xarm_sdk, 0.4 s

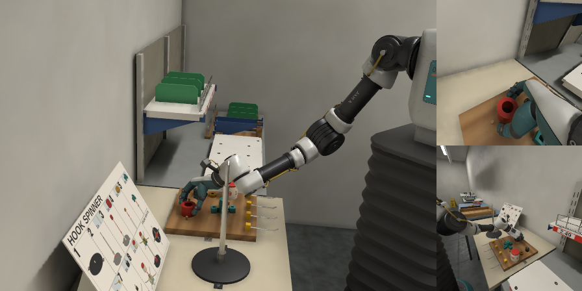R 425 -580 29, 47 -5 -88, -11 -99 0, 62, tips 15 8 124, 23 86 125, 7 86 125, -10 40 66, -21 39 60. Base. Camera 1223 509 764, -60 -72 -35, -78 62 6
arm.set_servo_cartesian([424.9, -580.3, 29.4, -179.9, -27.9, -6.5])
arm.set_gripper_position(553)
arm.move_thumb(14.6, 8.1, 124.4)
arm.move_index(23.5, 85.6, 125.2)
arm.move_middle(6.8, 85.6, 124.9)
arm.move_ring(-9.9, 39.8, 66.0)
arm.move_little(-21.0, 38.9, 59.6)
base.move(0.0, 0.0, 0.0)

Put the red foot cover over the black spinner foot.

arm.set_servo_cartesian([424.8, -580.4, 29.5, -179.9, -27.9, -6.5])
arm.set_gripper_position(460)
arm.move_thumb(14.6, 13.1, 124.4)
arm.move_index(23.5, 80.6, 125.2)
arm.move_middle(5.8, 80.6, 124.8)
arm.move_ring(-9.9, 39.8, 65.9)
arm.move_little(-21.6, 38.7, 59.6)
base.move(0.1, 0.0, 0.0)
